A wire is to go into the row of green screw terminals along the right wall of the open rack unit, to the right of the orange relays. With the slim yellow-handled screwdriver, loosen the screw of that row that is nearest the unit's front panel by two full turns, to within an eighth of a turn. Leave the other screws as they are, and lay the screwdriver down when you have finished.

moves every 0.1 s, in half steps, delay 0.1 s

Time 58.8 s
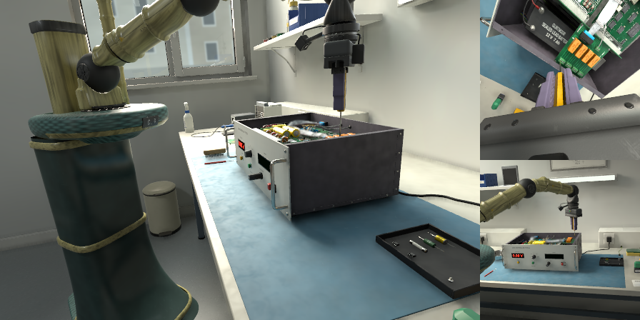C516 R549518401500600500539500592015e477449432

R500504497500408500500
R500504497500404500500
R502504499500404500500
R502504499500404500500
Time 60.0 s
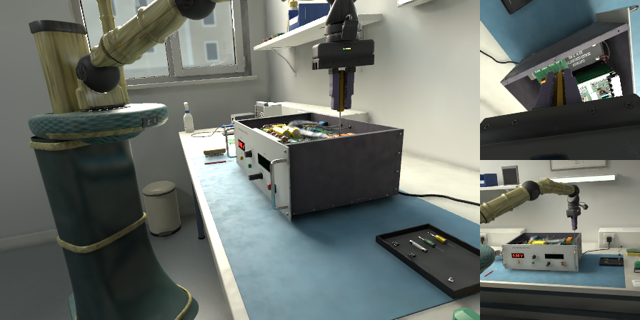C516 R550518401500600500401500486015e476452425

R501504502499404498500
R501504502500408500500
R501504502500424500500
R500504500500446500500
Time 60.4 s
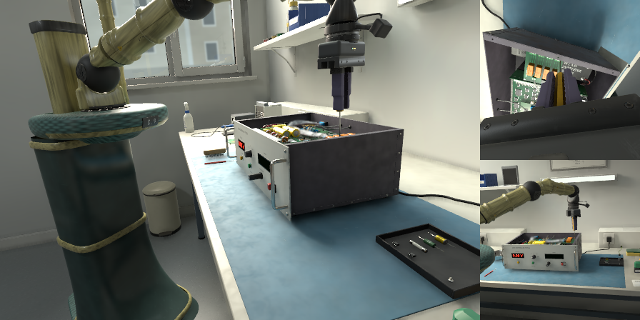C516 R550518401500600500434500425015e475452423

R500504500500470500500
hold
hold
R500500500500510500500
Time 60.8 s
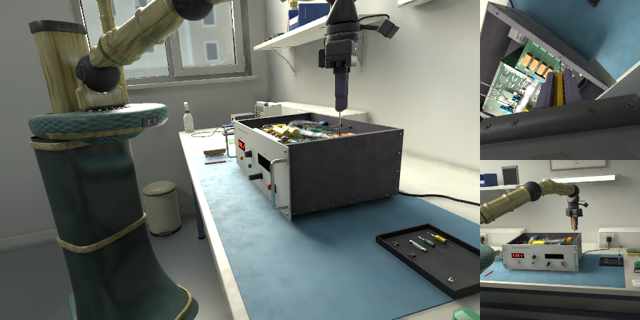C516 R550518401500600500455500411015e475452422

R500498500500518500500
R500492500500512500500
R500490500500508500500
R499492498500524500500
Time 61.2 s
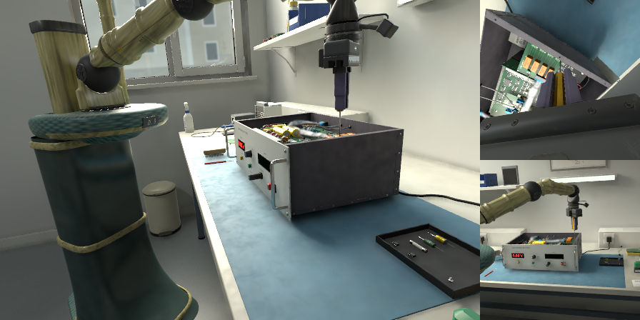C516 R550518401500600500448500415015e475452423

R499496498500546500500
R500498500500572500500
R498498501500594500500
R497498500500604500500
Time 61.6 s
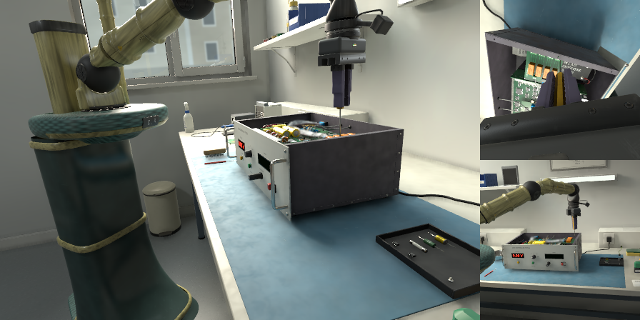C516 R550517401500600500422500437015e475452424

R497500500501606502500
R497500500501606502500
R498500501500606500500
R498498501500606500500
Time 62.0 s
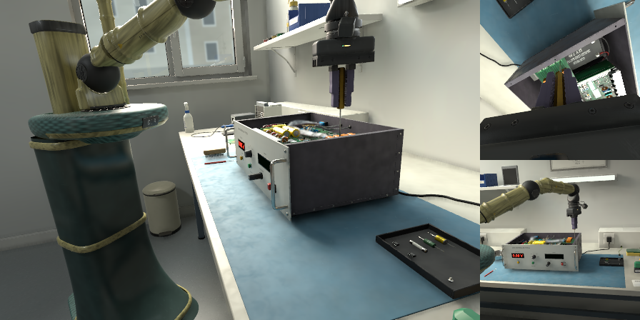C516 R550517401499600500401499513015e476451426

R497498502500606500500
R498498501500606500500
R498498501500606500500
R498498501500604500500
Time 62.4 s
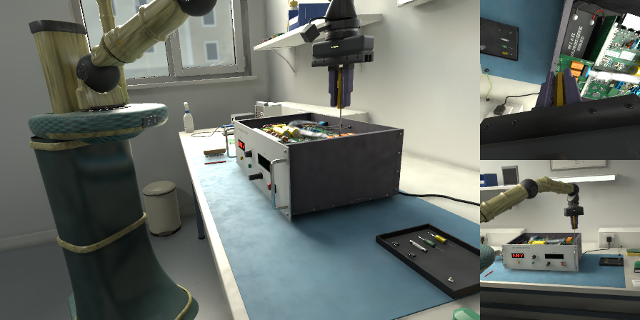C516 R549517401500600500441500581015e476449428

R498500501500604500500
R500500503500606500500
R500498503500602500500
R500498503500584500500
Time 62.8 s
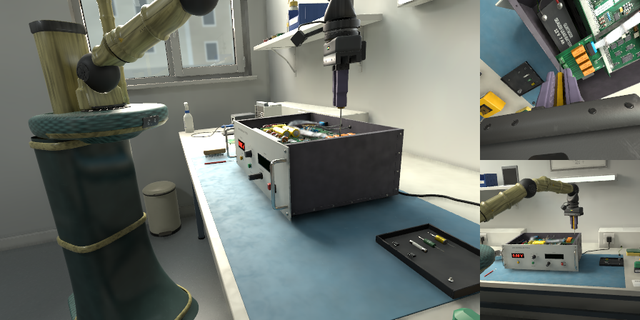C516 R549517401500600500517500598015e477448431

R498500501502560499500
R499500498502532499500
R500498500500510500500
hold
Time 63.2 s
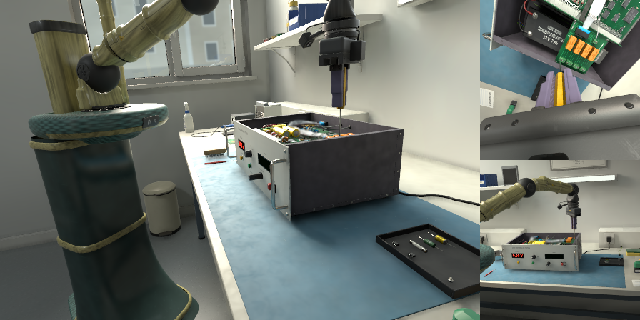C516 R549517401500600500560500580015e477448432

R500500500
hold
R497502500500492500500
R498506501500486500500
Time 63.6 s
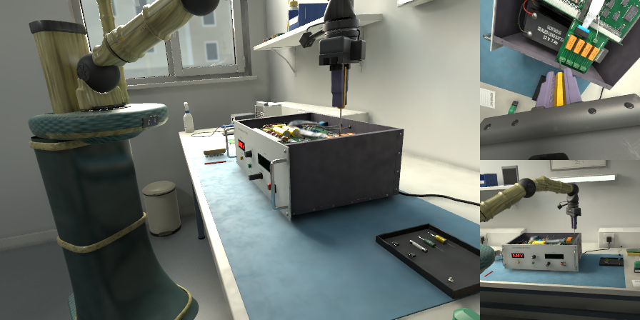C516 R549517401500600500561500579015e478448432

R500506500500490500500
R500504500
R500502500
R500502500
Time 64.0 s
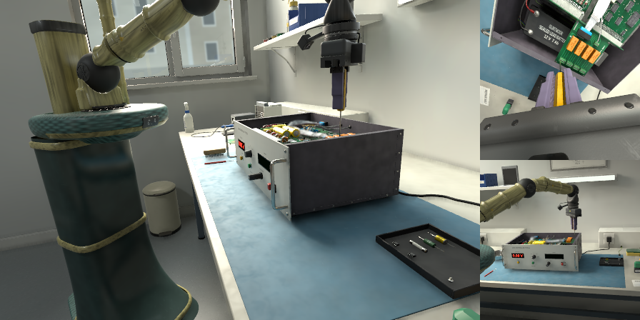C516 R549518401500600500555500583015e478448432

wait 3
R500504500
hold
R501504502
hold
R501504504
hold
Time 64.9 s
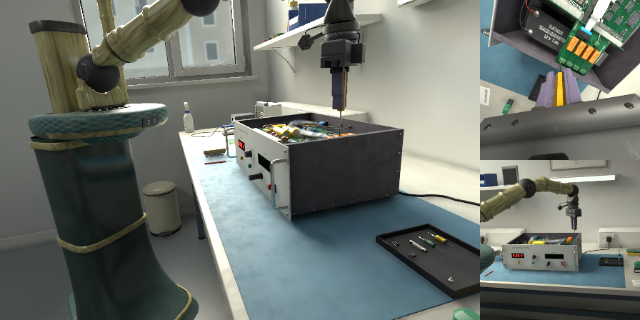C516 R549518401500600500555500583015e478449432

R501504502
R500502500
hold
R499502498
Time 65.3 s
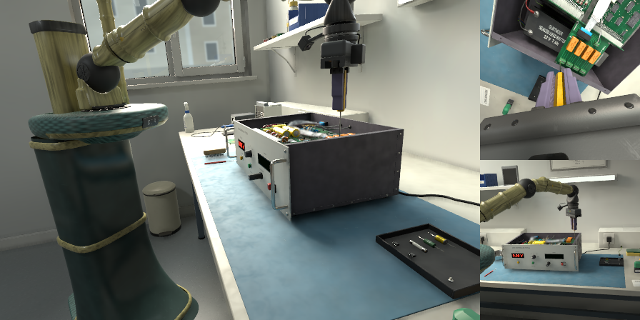C516 R549518402500600500555500583015e478449432

hold
hold
R502502499
R502502499500496500500
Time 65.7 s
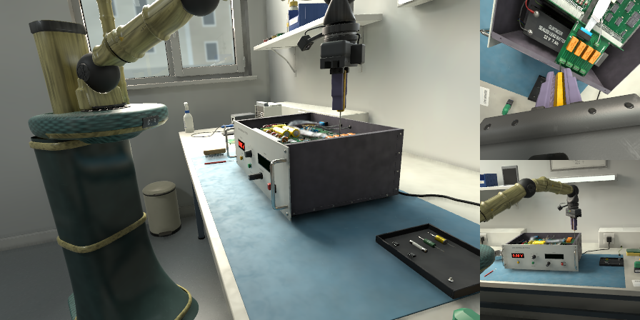C516 R549518401500600500555500583015e478448432

R502502499500478500500
R500502500500458500500
R499502498500432500500
R499502498500412500500
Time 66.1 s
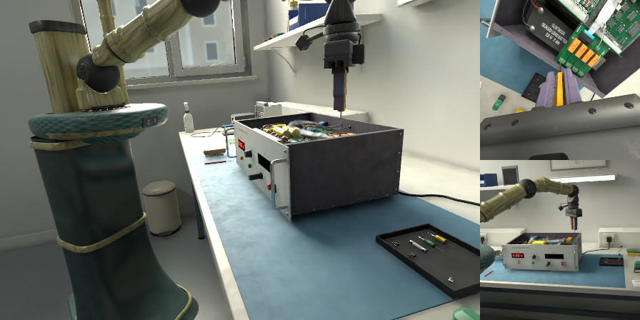C516 R549518401500600500541500591015e478449431

R499502498500404500500
R499502498500402500500
R499502498500400500500
R500502497500400500500
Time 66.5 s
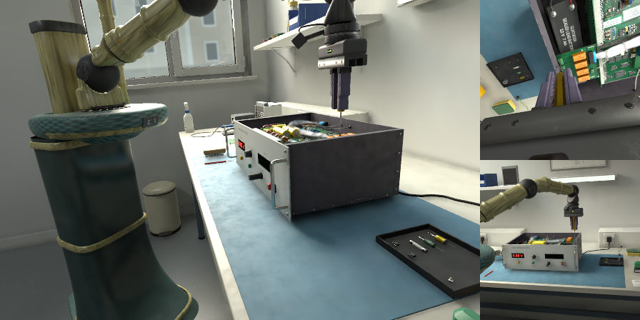C516 R549518401500600500482500598015e477449429

R500502497500402500500
R502502499500402500500
R502502499500400500500
R502502499500400500500
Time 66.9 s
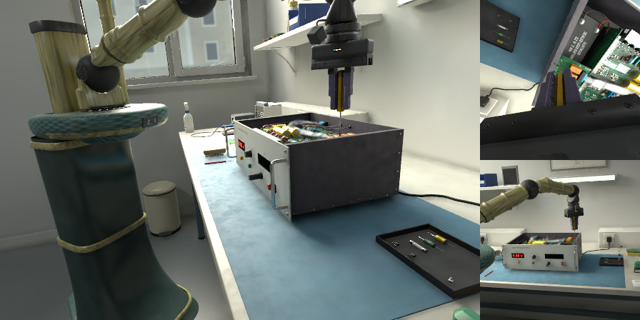C516 R549518401500600500420500560015e476450427

R502502499499402498500
R500502500499402498500
R502502499500402500500
R502502499500402500500
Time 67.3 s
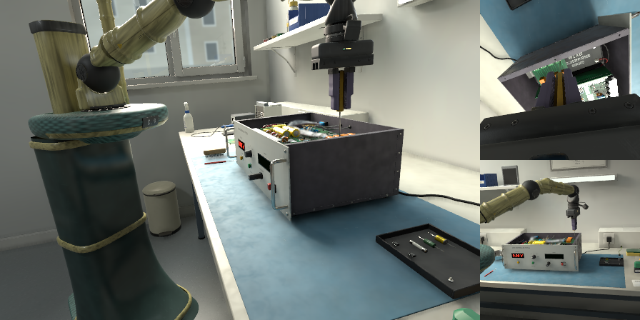C516 R550518401500600499402500479015e475451425

R500502500500402500500
R500502500500404500500
R500504500500422500500
R500504500500446500500
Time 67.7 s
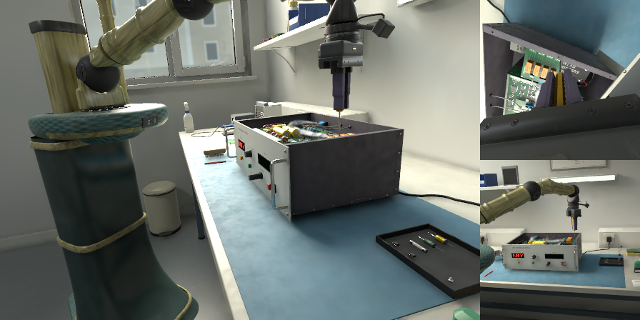C516 R550518401500600500442500419015e475452423

R500504500500470500500
hold
hold
R500500500500510500500
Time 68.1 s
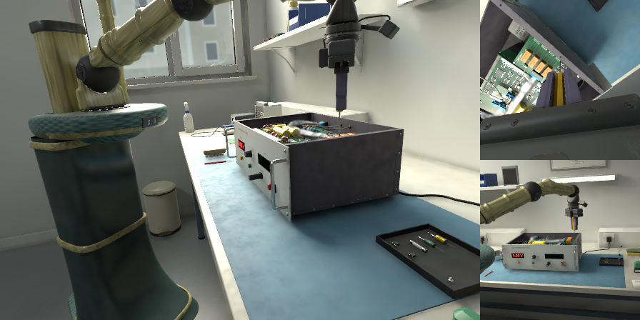C516 R550518401500600500465500406015e475453422

R500496500500518500500
R500492500500514500500
R499488498
R499490498
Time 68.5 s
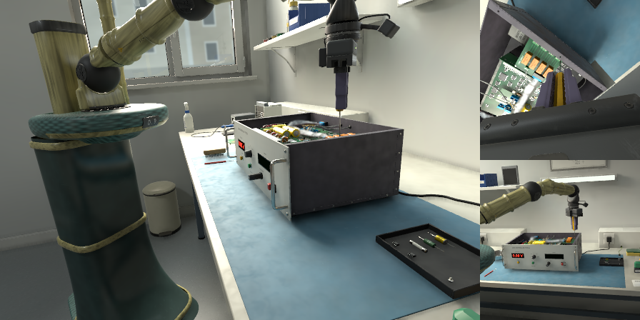C516 R550518401500600500457500410015e475452423

hold
hold
hold
R500492500500508500500
R500486500500518500500
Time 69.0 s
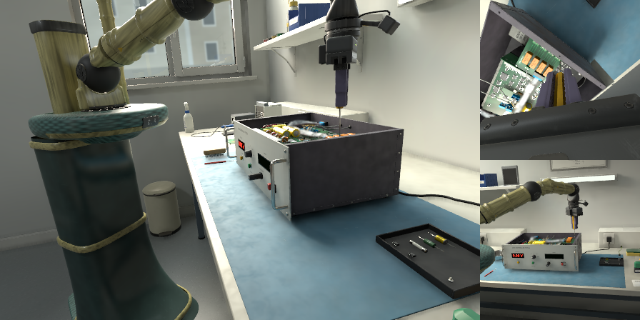C516 R550517401500600500457500410015e475452423

R498478501500532500500
R496474501500546500500
R492474496499564498500
R491478494497578500500
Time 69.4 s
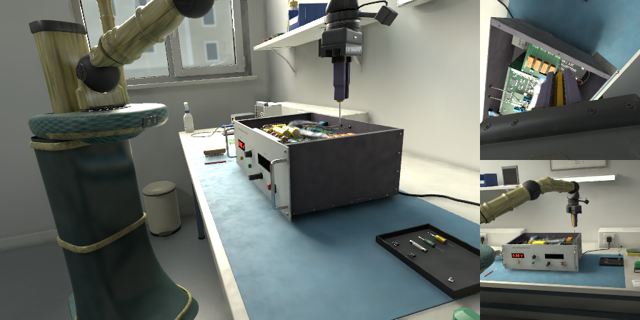C516 R550512401500600500437500423015e475450424

R489484491497584500500
R487490492497588500500
R485494493497588500500
R487494492497586500500
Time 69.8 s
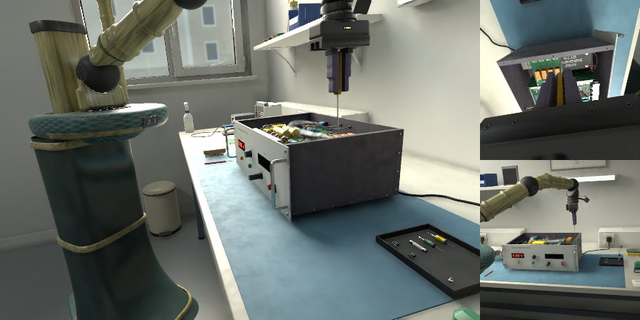C516 R547509399500600497403499475015e473445425

R488496494498588501500
R488496494500590500500
R488496494500590500500
R487496495498590501500
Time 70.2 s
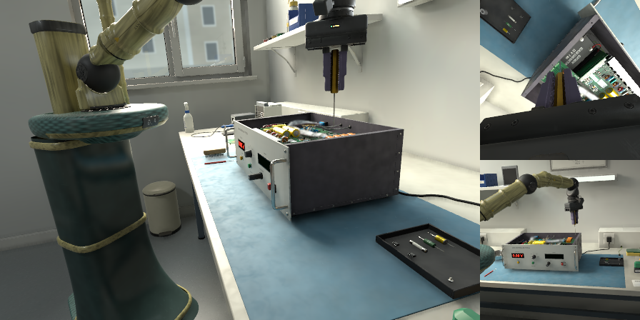C516 R545508397498600496409500541015e472443426

R489498495500588503500
R489498495500588503500
R489500495500588503500
R488498496500588500500
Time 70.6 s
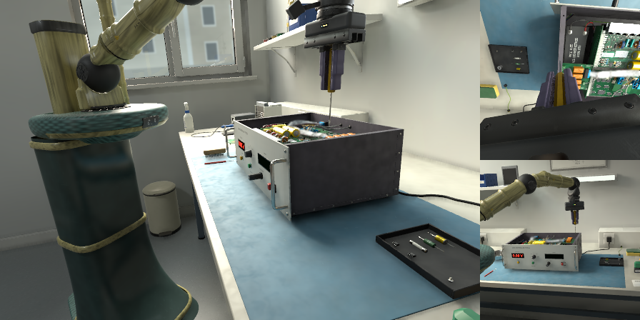C516 R542508396495600498456500590015e473443428

R488498496501588502500
R489496495500588503500
R489498495501588504500
R489496495502590503500
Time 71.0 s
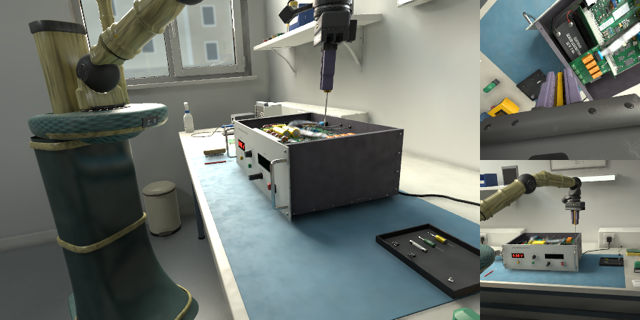C516 R540507395493600502521500598015e473443428

R489496495504590502500
R490496497504590502500
R490498497504588502500
R490498497504588502500
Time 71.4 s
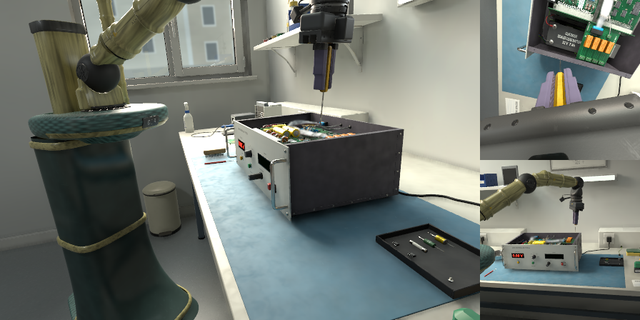C516 R538507394495600508579499562015e472442427

R491496494504588502500
R492496496506588501500
R494496495506590498500
R494496495506590498500
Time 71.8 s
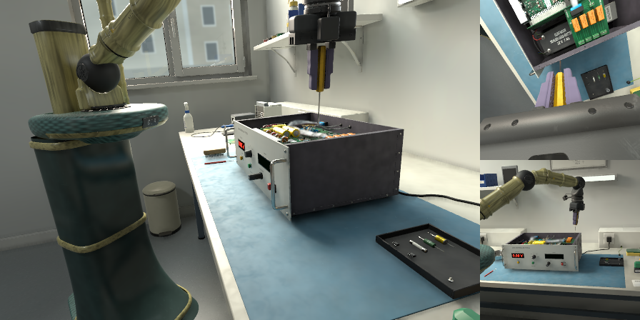C516 R536506393501599513600499499015e470438427

R494496495506586498500
R493498493507582495500
R484498487510578490500
R473500480515572482500
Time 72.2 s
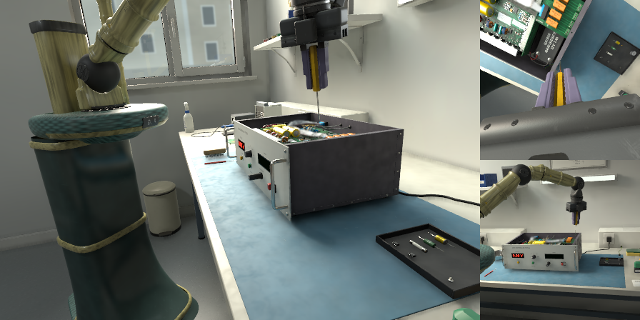C516 R535506392512598514578499437015e466431430

R455502468520558469500
R442504460522544458500
R437510456523532452500
R439520455520524452500
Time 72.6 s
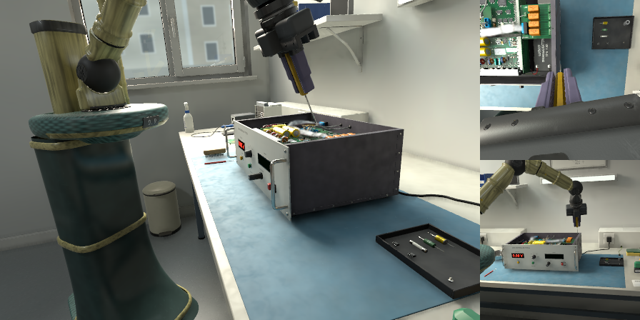C516 R526507385540590516541498409015e453419426

R449538458517516454500
R455554461516510457500
R461568466514506461500
R468578469509502464500
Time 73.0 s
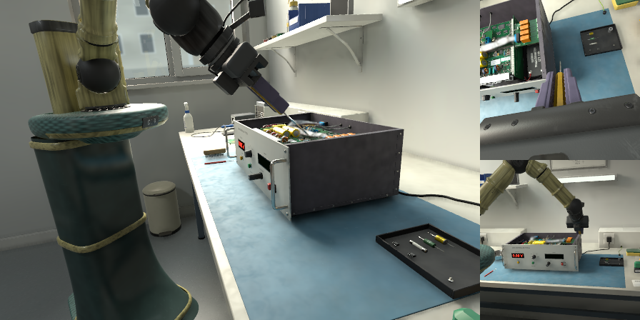C516 R514515376570568520528500404015e436420407

R470584472508500465500
R469586470509500464500
R468586469509500464500
R468586471508500465500
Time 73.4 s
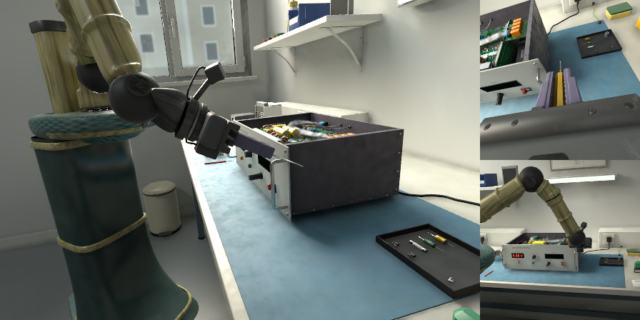C516 R507533369586545524526500404015e426441386

R470582475507500468500
R475572478508500473500
R485544489504500485500
R493516497501500494500
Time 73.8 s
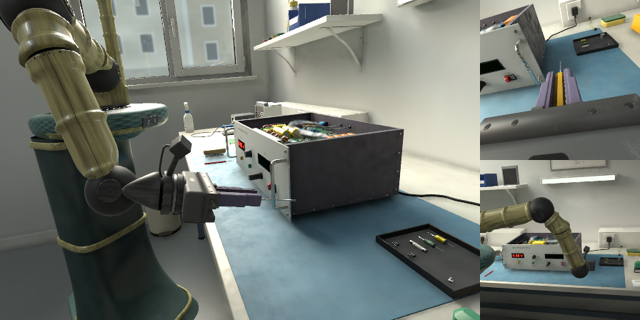C516 R501551364594522526527500404015e418469373

hold
hold
hold
hold
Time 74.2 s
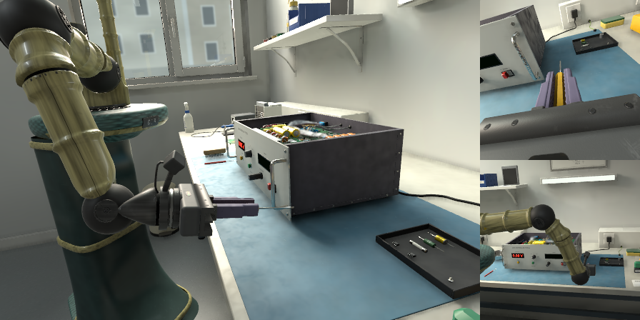C516 R500553363595519526527500404015e417473372

R501498502
hold
hold
R498522497501500492500
R494548495504502485500
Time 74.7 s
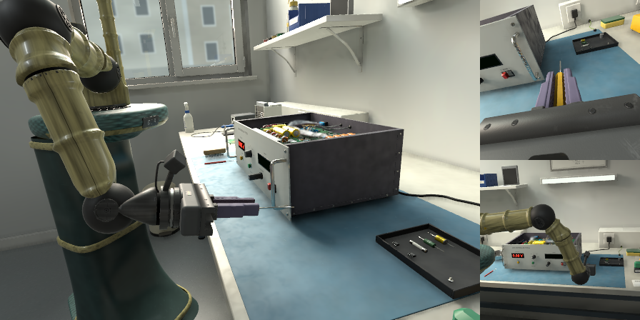C516 R500554363595518526527500404015e417473372

R494558495506502484500
R496550498504500485500
R498542501502500489500
R500536500501500492500
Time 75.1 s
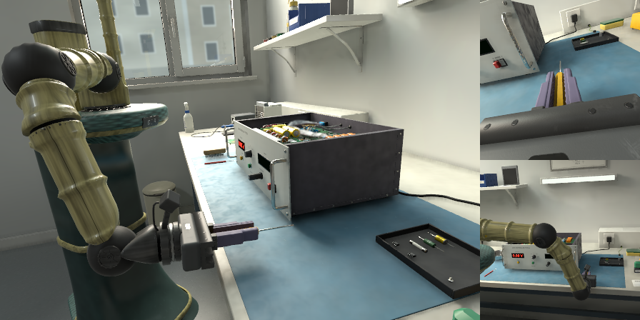C516 R499565362596506526527500404015e416490371

R500526500503500493500
R501516502
hold
hold
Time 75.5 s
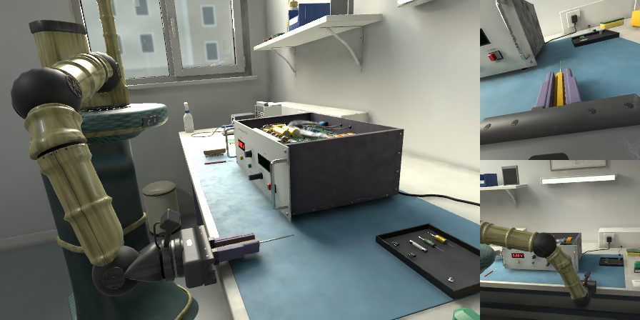C516 R499571363596502526526500404015e416500372

hold
R500502500
R500506500499500498500
R500508500
R500508500
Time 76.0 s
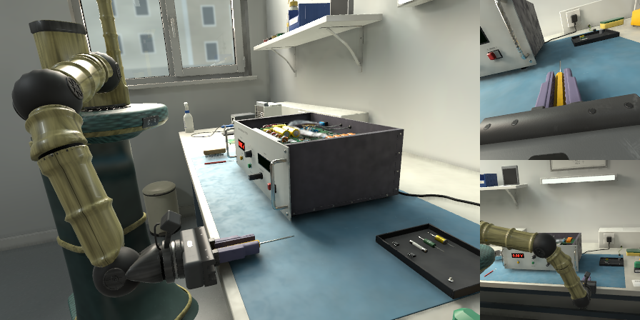C516 R499571362596502526526500404015e416501372

R500508500
R500508500
R500508500
R498508501
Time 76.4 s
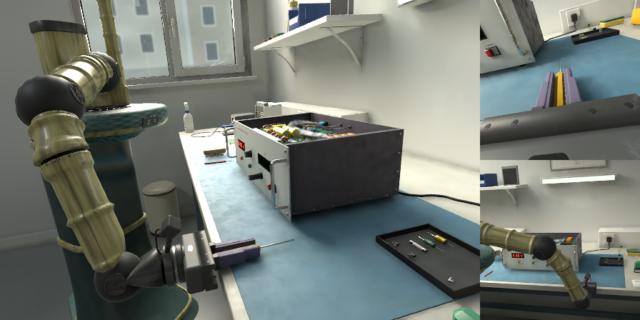C516 R500573362596502526526500404015e416503373

R500500500
hold
hold
hold
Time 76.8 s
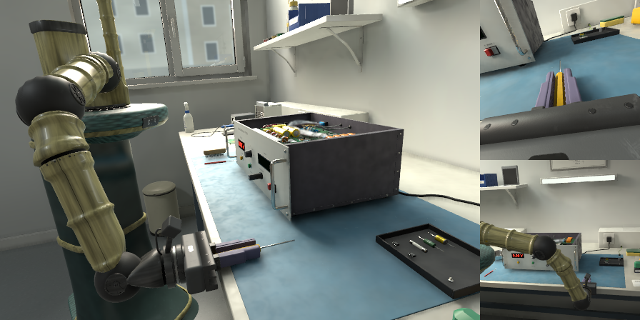C516 R500573362596502526526500404015e416503373

hold
hold
R498498501
R498498501500500500529
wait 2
